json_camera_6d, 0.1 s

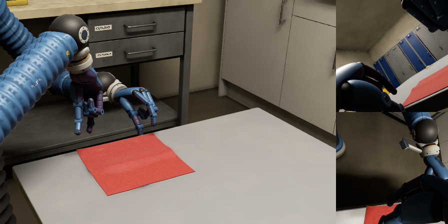R -204 39 1113, 3 100 -1, 23 0 97, 29, tips 16 9 144, 15 73 142, 6 34 79, -9 32 71. L -58 43 1230, 44 83 -35, -54 56 63, 30, tips 16 -9 144, 15 -73 142, 6 -35 80, -9 -31 70. Camera 560, 3 -91 -41
{"right": {"position": [-0.204, 0.039, 1.113], "rotation": [-0.972, 0.028, 0.235, 0.235, -0.001, 0.972], "gripper": 0.029, "thumb": [0.016, 0.009, 0.144], "index": [0.015, 0.073, 0.142], "middle": [0.006, 0.034, 0.079], "ring": [-0.009, 0.032, 0.071]}, "left": {"position": [-0.058, 0.043, 1.230], "rotation": [-0.712, 0.090, -0.697, -0.545, 0.556, 0.628], "gripper": 0.030, "thumb": [0.016, -0.009, 0.144], "index": [0.015, -0.073, 0.142], "middle": [0.006, -0.035, 0.080], "ring": [-0.009, -0.031, 0.070]}}

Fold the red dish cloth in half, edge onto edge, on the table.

{"right": {"position": [-0.206, 0.037, 1.111], "rotation": [-0.885, -0.120, 0.449, 0.461, -0.104, 0.881], "gripper": 0.029, "thumb": [0.015, 0.009, 0.144], "index": [0.015, 0.074, 0.142], "middle": [0.006, 0.035, 0.079], "ring": [-0.009, 0.032, 0.070]}, "left": {"position": [-0.058, 0.043, 1.230], "rotation": [-0.712, 0.089, -0.697, -0.544, 0.556, 0.628], "gripper": 0.029, "thumb": [0.015, -0.010, 0.144], "index": [0.015, -0.073, 0.142], "middle": [0.006, -0.034, 0.081], "ring": [-0.009, -0.032, 0.070]}}
